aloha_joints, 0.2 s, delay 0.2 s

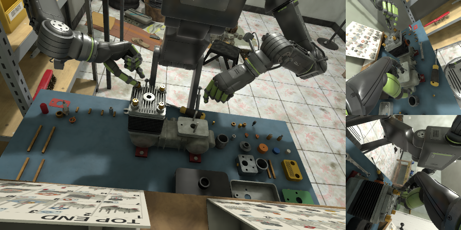R joints 56 64 -63 97 141 -81 -154, 393 -186 239, 28 78 -56, -93 37 5, 10, tips 15 29 125, 15 65 126, 6 43 74, -10 40 66, -21 39 60. L joints 40 40 -46 124 67 -77 -8, 371 73 182, -1 0 -100, -31 95 0, 39, tips 15 -10 124, 15 -84 125, 7 -43 74, -10 -40 66, -21 -39 60. Torso joints 453. Base. Camera 892 -154 662, -66 13 -74, -1 98 18
[0.707, 0.701, -0.810, 2.164, 1.173, -1.346, -0.135, 0.41, 0.015, -0.010, 0.124, 0.015, -0.084, 0.125, 0.007, -0.043, 0.074, -0.010, -0.040, 0.066, -0.021, -0.039, 0.060, 0.973, 1.119, -1.092, 1.696, 2.460, -1.422, -2.689, 0.10, 0.015, 0.029, 0.125, 0.015, 0.065, 0.126, 0.006, 0.043, 0.074, -0.010, 0.040, 0.066, -0.021, 0.039, 0.060, 0.453, 0.000, 0.000, 0.000]

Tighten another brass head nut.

[0.707, 0.701, -0.810, 2.165, 1.173, -1.346, -0.135, 0.41, 0.015, -0.009, 0.125, 0.015, -0.084, 0.125, 0.007, -0.043, 0.074, -0.010, -0.040, 0.065, -0.021, -0.039, 0.060, 0.921, 1.124, -1.072, 1.681, 2.493, -1.411, -2.784, 0.11, 0.015, 0.029, 0.125, 0.015, 0.064, 0.125, 0.006, 0.043, 0.074, -0.010, 0.040, 0.066, -0.021, 0.039, 0.060, 0.453, 0.000, 0.000, 0.000]
